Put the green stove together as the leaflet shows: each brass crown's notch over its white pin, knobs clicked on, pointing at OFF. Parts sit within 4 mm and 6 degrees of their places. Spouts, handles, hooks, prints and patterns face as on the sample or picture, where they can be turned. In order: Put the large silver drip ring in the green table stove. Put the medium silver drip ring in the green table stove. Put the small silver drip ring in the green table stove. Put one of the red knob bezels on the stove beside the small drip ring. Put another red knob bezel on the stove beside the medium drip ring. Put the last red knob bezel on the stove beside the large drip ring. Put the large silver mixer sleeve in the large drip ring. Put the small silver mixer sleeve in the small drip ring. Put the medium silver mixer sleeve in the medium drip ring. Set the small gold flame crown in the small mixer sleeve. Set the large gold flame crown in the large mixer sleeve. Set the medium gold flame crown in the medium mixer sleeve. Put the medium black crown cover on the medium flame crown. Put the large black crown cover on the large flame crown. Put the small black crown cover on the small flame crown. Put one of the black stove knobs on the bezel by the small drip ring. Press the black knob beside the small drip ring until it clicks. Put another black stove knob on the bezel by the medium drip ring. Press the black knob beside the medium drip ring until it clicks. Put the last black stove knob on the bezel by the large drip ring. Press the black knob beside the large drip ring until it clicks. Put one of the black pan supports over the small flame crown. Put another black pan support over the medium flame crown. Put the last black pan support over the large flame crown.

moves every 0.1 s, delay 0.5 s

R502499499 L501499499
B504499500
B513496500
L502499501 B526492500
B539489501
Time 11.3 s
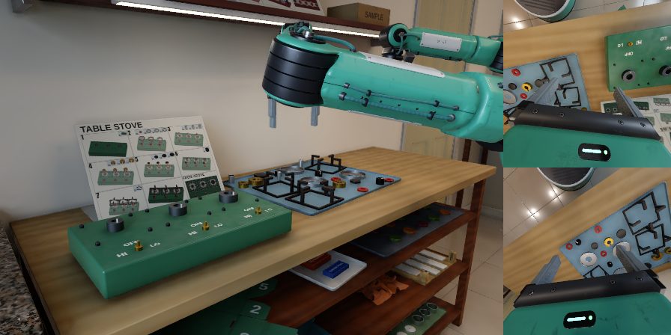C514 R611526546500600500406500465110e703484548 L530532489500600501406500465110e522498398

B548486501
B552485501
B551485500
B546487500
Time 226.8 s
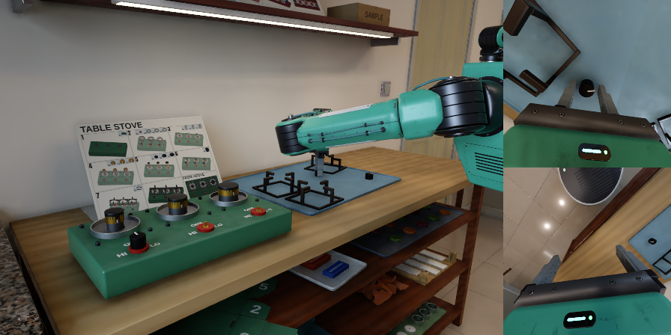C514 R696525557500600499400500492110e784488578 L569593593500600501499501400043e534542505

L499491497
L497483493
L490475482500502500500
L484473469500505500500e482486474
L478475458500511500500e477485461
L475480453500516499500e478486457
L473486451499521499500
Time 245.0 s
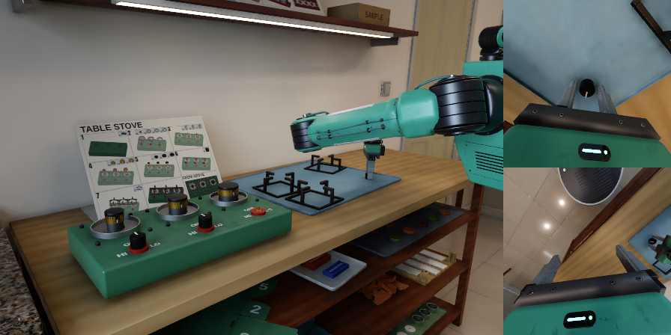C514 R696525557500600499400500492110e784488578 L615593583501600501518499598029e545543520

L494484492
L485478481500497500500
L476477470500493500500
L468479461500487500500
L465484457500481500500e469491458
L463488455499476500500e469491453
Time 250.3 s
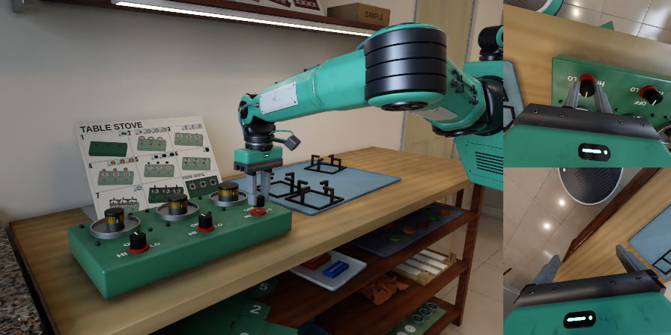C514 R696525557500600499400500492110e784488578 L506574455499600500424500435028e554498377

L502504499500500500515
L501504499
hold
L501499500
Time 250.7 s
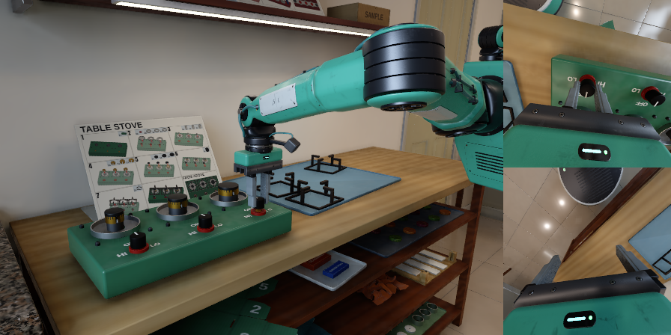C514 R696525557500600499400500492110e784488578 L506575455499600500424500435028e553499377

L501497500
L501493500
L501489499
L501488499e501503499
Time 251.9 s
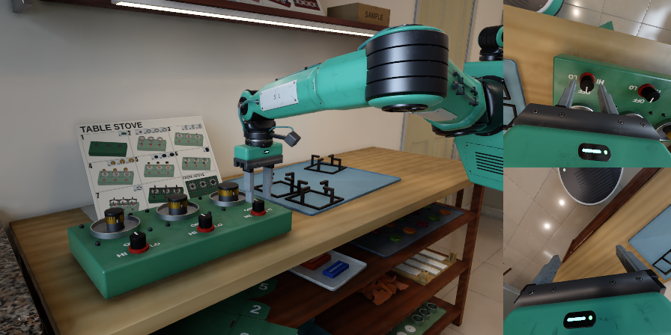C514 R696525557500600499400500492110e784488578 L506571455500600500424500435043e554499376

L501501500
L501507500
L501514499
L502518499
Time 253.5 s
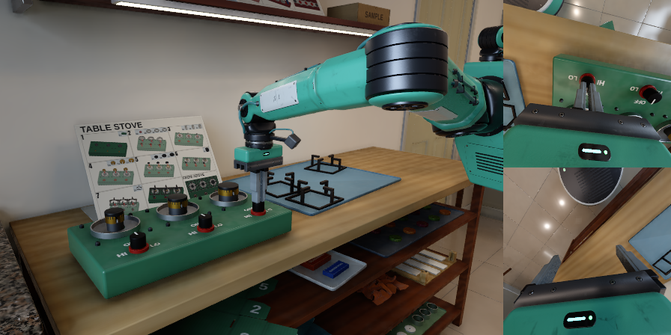C514 R696526557500600499400500492110e784489578 L506572455500600500424500435006e554498376

L501511499
L502511499
L502508500
L501504500
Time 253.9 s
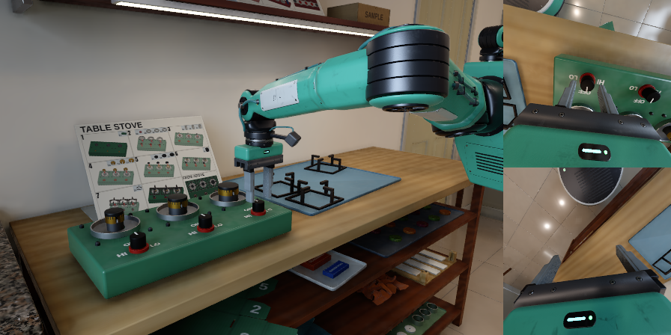C514 R696525557500600499400500492110e784488578 L506571455500600500424500435043e554499376

L501501500
hold
L501499499500500500460
L501499499500500500460
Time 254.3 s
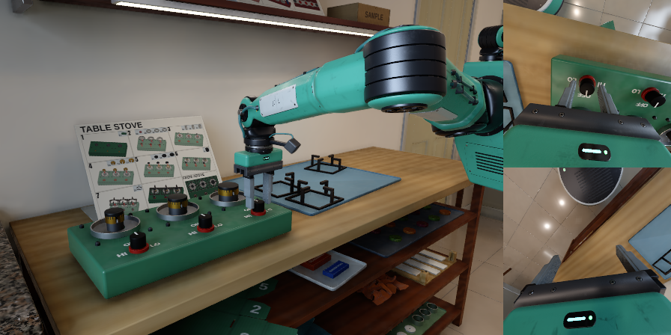C514 R696525557500600499400500492110e784488578 L506575455500600500424500435043e554499376

L501499500500500500465
L501499500
hold
L501497500
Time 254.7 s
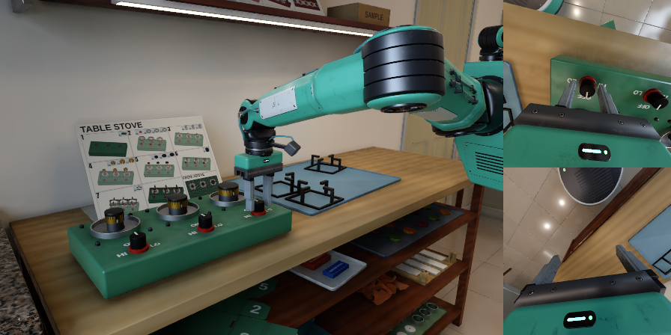C514 R696525557500600499400500492110e784488578 L506576455500600500424500435043e553499377

L501496500
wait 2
L501497500500502501500
L501499500500505501500
L501499500500506500500
L501499500500506500515
hold
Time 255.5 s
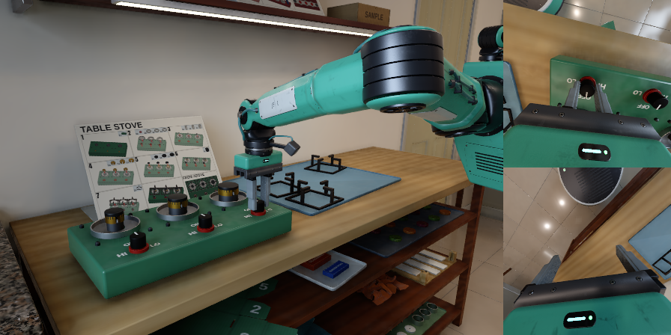C514 R696525557500600499400500492110e784488578 L506576455500600500424500435028e553499377

hold
hold
hold
hold
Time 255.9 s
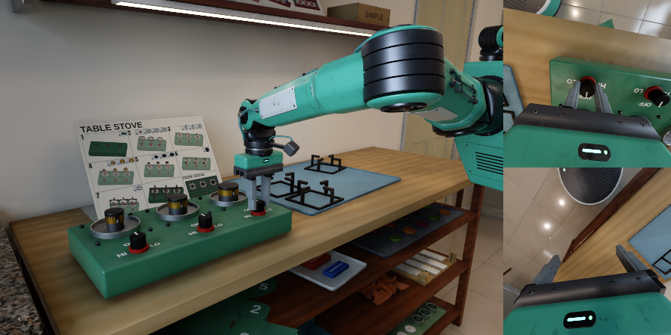C514 R696525557500600499400500492110e784488578 L506576455500600500421500439028e553499377

hold
L501499499
hold
hold
L501499499
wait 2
L501491499
L502483501
L506474509e499502500
L510470519
L515475533500499500500
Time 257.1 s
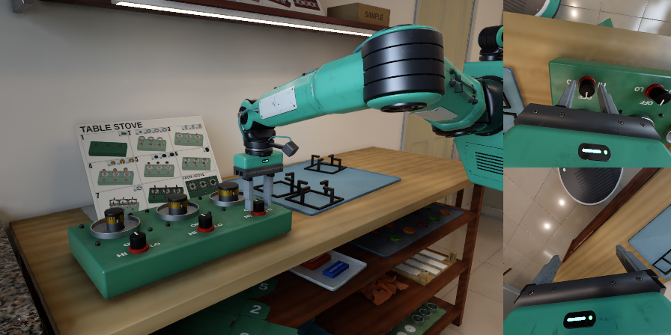C514 R696525557500600499400500492110e784488578 L506576455500600500419500441043e553499377

L520486543500498500485
L524495549500497500500
L524500549500497500500
L524504549501497500500e468516533
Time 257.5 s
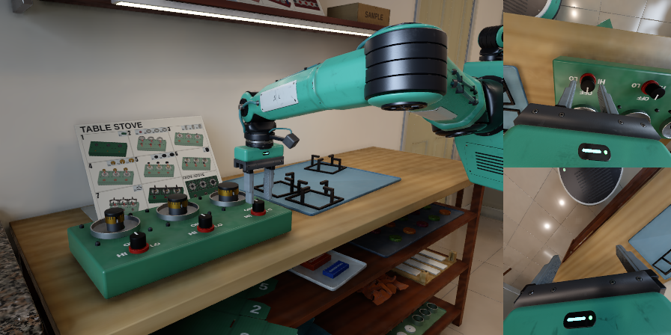C514 R696525557500600499400500492110e784488578 L507571456500600500419500441043e554499377

L524507549501497500500
L523508548501497500500
L523509549500497500500
L523509549500497500500
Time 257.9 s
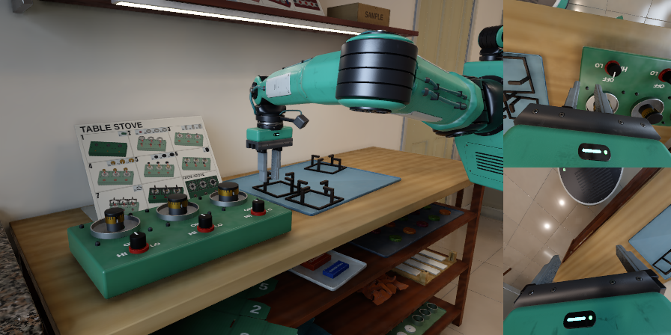C514 R696525557500600499400500492110e784488578 L514564473499600500421499439028e545501384

L524509549500497500500
L523510548501497500500
L523511548501497500500
L522512545
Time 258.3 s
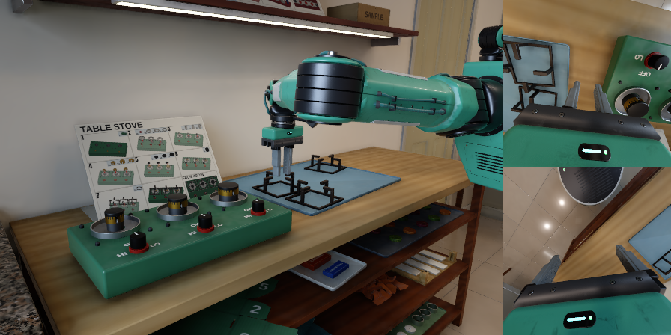C514 R696525557500600499400500492110e784488578 L524567493500600500424500435028e531507400

L520514540500498501500
L515514528
L508512516
L504506506
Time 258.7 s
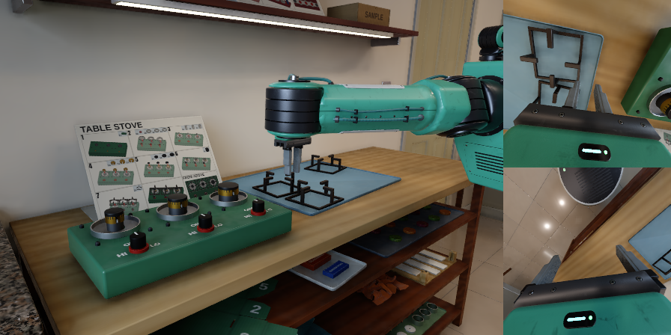C514 R696525557500600499400500492110e784488578 L534571514500600500427500432028e521517421

hold
hold
hold
L500504499501500500500
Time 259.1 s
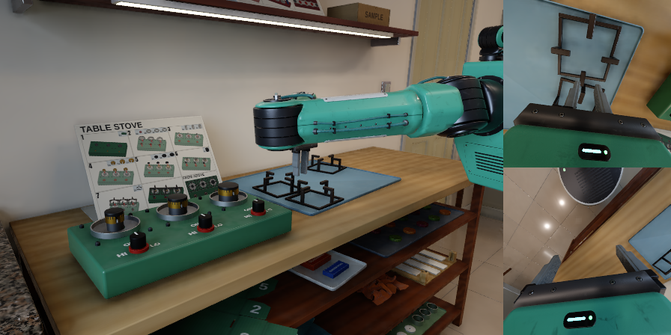C514 R696525557500600499400500492110e784488578 L542577530500600500429500430028e517525440

L500509499
L501514498
L501516499
L501518499500500499500
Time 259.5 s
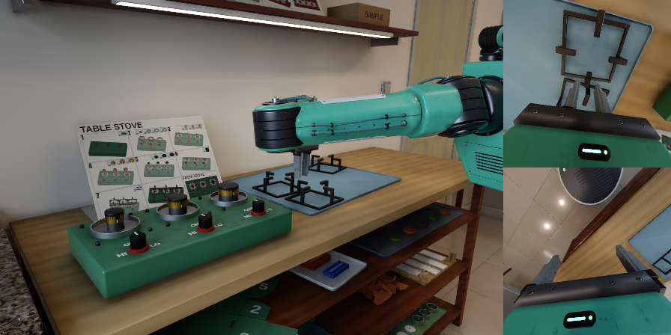C514 R696525557500600499400500492110e784488578 L542579532499600500429500430028e517527442

L501517500e500502503
L500512499e500500502
L500506499
L501502499
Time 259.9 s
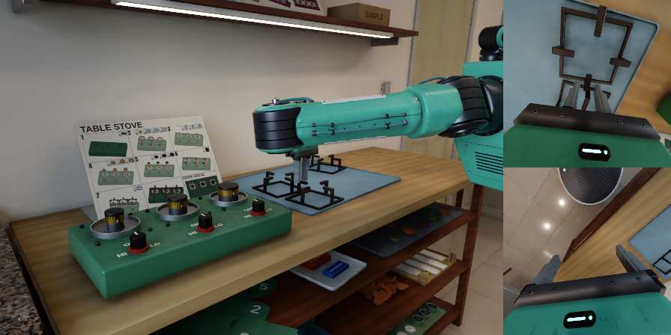C514 R696525557500600499400500492110e784488578 L542583532499600501429500430028e517527441

hold
hold
L501499499500500500472
hold
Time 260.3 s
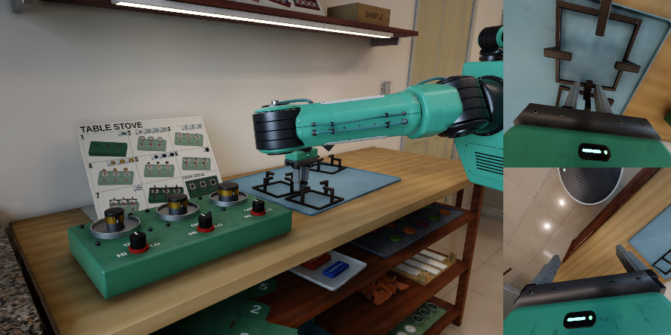C514 R696525557500600499400500492110e784488578 L542590532500600501429501430028e517528442

hold
hold
hold
hold
L501491500
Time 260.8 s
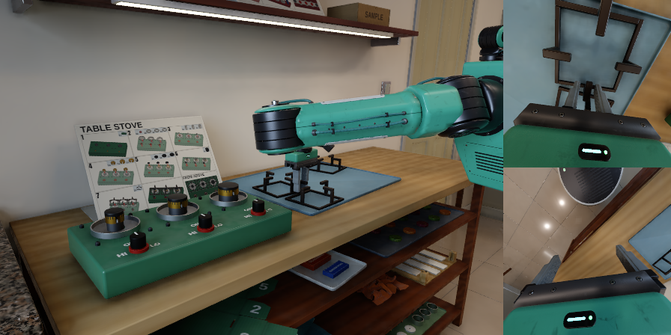C514 R696525557500600499400500492110e784488578 L542590532500600501429501430022e517528441

L501481500
L501465500
L500453498
L494449493
L486453486500502500500
L475464476500506500500
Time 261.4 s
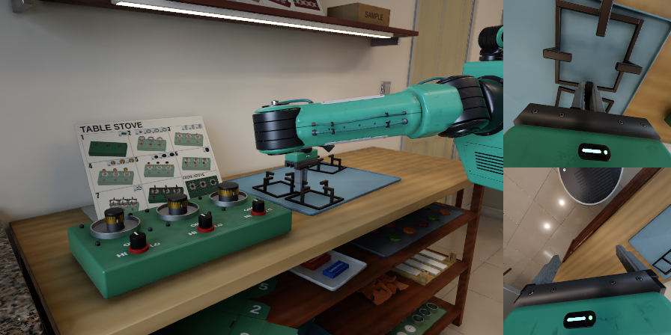C514 R696525557500600499400500492110e784488578 L542590532500600501429501430011e517528441

L468474469499511500500
L464483465499515499500
L464489466499517499500
L465493466500518500500
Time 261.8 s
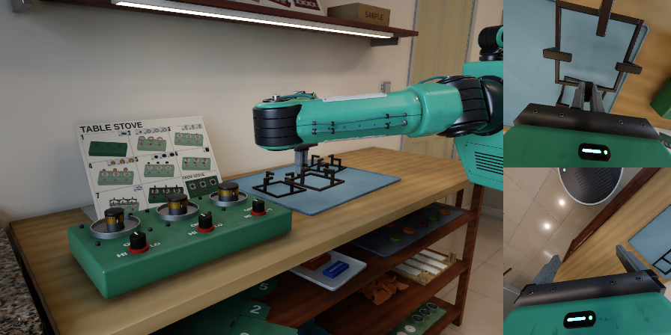C514 R696525557500600499400500492110e784488578 L541573531500600501429501430011e517524440

L466495466499519500500
L467496466499519500500
L466496467499519500500e510494477
L466496467499519500500
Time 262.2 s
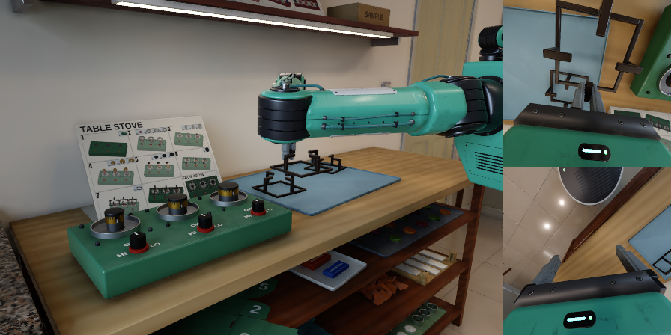C514 R696525556500600499400500492110e784488578 L528562520500600501419501441011e519518426

L466496467499519500500
L466497466499519500500
L466497466499519500500
L466496466499519500500
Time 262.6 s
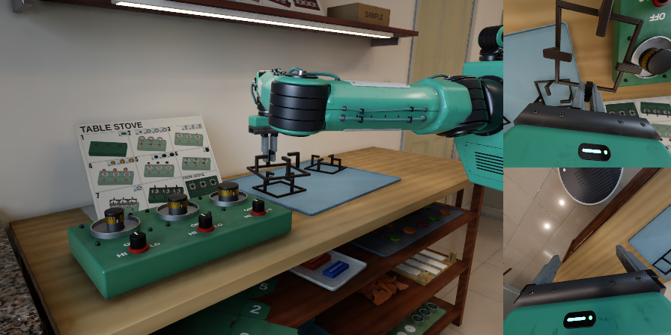C514 R696525557500600499400500492110e784488578 L513560506501600501406501465011e524512412

L466496467499519500500
L466496467499519500500
L466496467499519500500
L466496467499519500500
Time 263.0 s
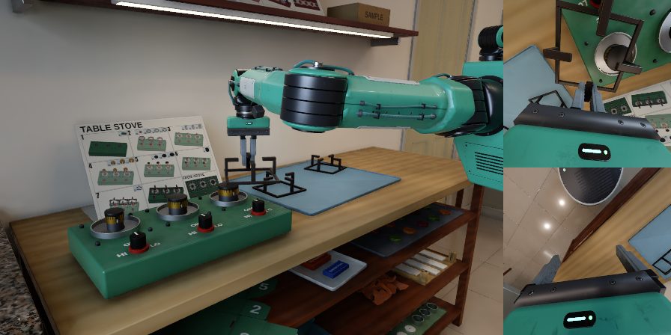C514 R696525557500600499400500492110e784488578 L498560492501600501400501493011e529510403

L465497467499519501500e500502500
L466497467499519501500e499504501
L466496467499519501500
L466497467499519501500
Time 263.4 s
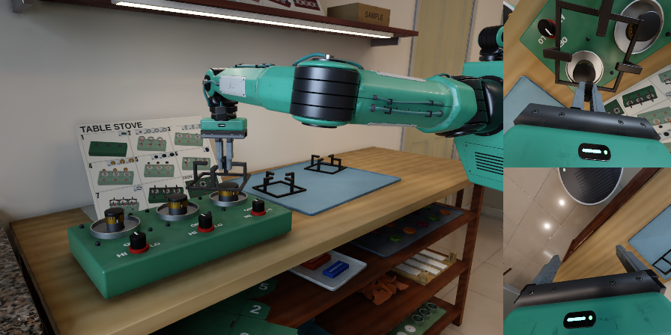C514 R696525557500600499400500492110e784488578 L483559479501600501402501520011e532507399

L466499467499519501500
L464502466499518500500
L464505466499517500500
L466513468499512501500
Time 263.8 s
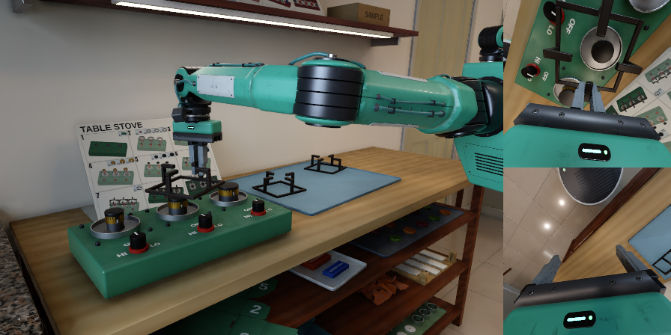C514 R696525557500600499400500492110e784489578 L468559465502600501412501547011e533507397

L471520473499507502500
L482521483499503501500
L493517492499501501500
L499508499
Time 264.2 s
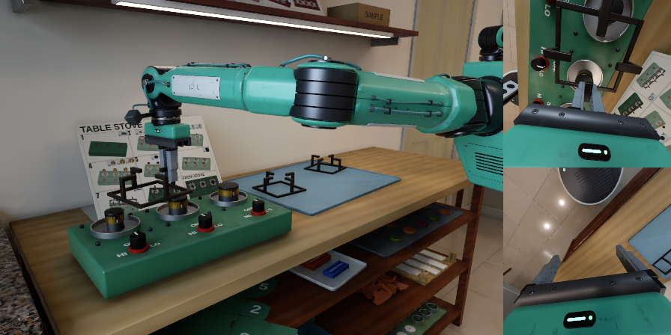C514 R696525557500600499400500492110e784489578 L453560451502600500427501569011e531508400

L501501500
hold
hold
hold
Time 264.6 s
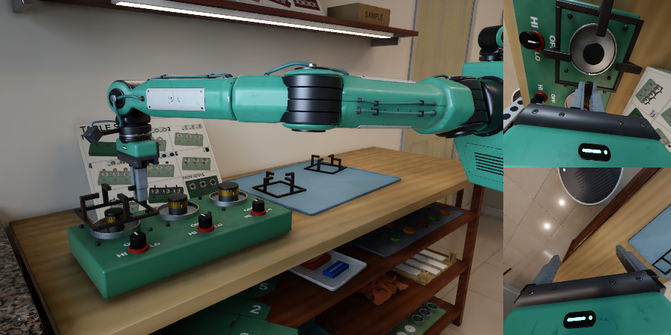C514 R696525557500600499400500492110e784489578 L441568440502600500437501577011e527511406

L502497499499500501500
L502497499499500502500
L502499500
L502501500500500502500
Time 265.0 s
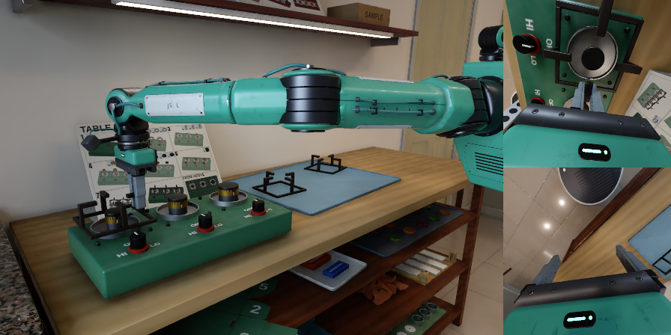C514 R696525557500600499400500492110e785489578 L440571440502600500437501577011e527511406

L502503500500500502500
L502504499
L502505499
L501504499
L501503500
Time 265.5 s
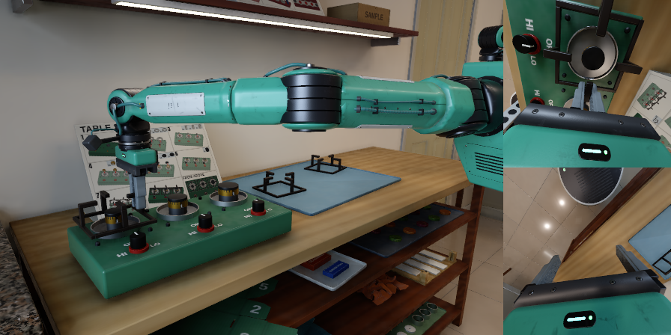C514 R696525557500600499400500492110e784489578 L441571440500600499437501577011e528511406

L501502500500500500517
hold
hold
hold
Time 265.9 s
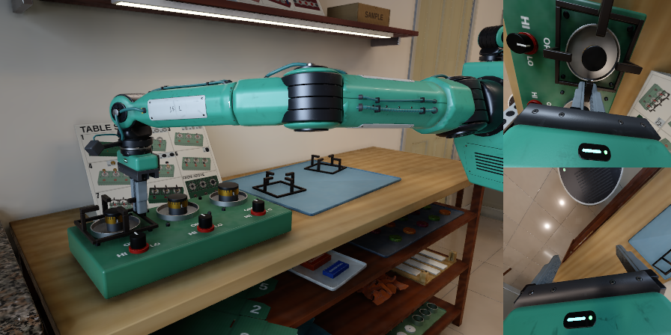C514 R696525557500600499400500492110e784489578 L441574440499600500437500577011e528510405

hold
hold
hold
hold
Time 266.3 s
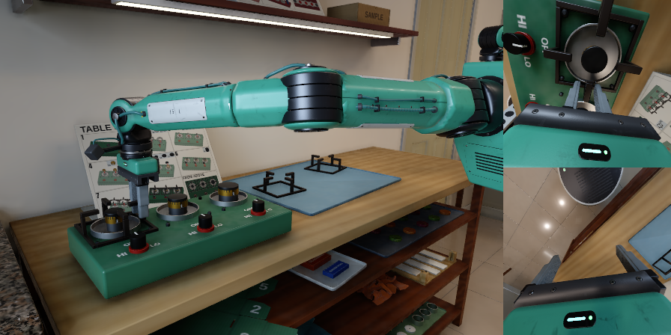C514 R696525557500600499400500492110e784489578 L441575440500600500437500577028e528511406

hold
hold
L502498500
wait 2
L501498499
L501494499
L501486499
L502474500
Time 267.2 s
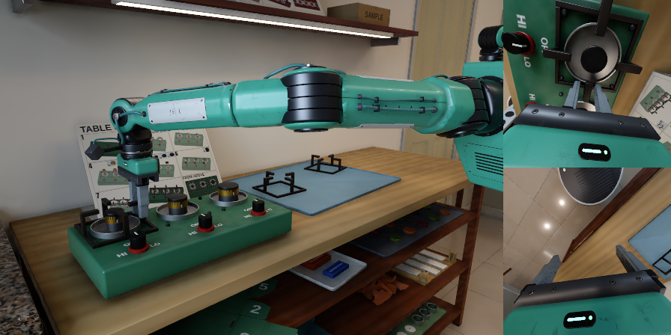C514 R696525557500600499400500492110e784488578 L441576440499600500437500577028e528511406

L502461501
L508458509
L518464520
L527475531e503500494
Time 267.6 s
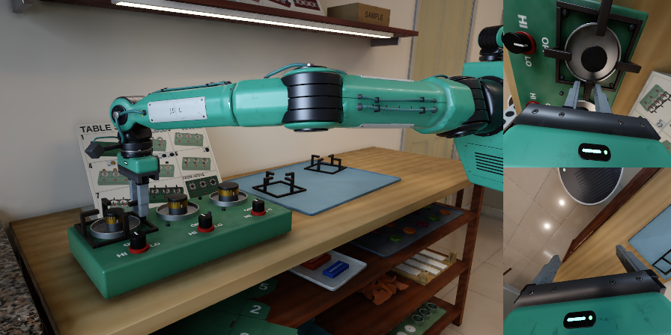C514 R696525557500600499400500492110e784488578 L441574440500600500437500577028e528510405

L533486538e503502494
L536495543
L538501544
L538504544500501500500
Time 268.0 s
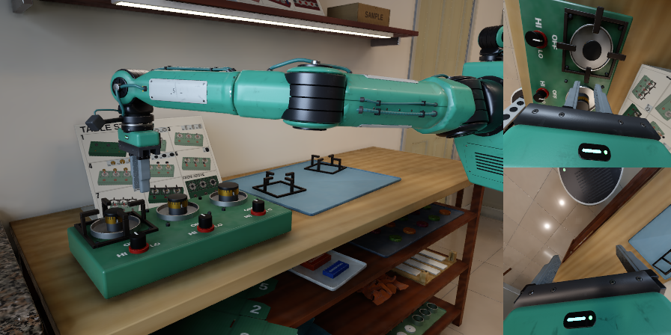C514 R696525557500600499400500492110e784488578 L443560443499600500437500577028e528509405

L537506544
L537508543
L537508544
L537508543
